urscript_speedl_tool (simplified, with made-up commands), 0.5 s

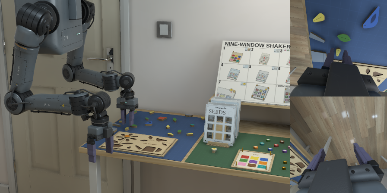R -172 655 1580, 0 100 0, -55 0 -84, 94. L -88 682 2046, 0 100 0, 92 0 -38, 29. Base. Camera 720, 0 26 97, 100 0 0

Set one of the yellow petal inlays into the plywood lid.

right: speedl(in_tool([0.000, 0.000, 0.000, 0.00, 0.00, 0.00]), a=5)
right: rq_move(0)
left: speedl(in_tool([0.002, 0.000, 0.041, 0.00, 0.00, -0.04]), a=5)
left: rq_move(175)
set_base([0.000, 0.000, 0.000])
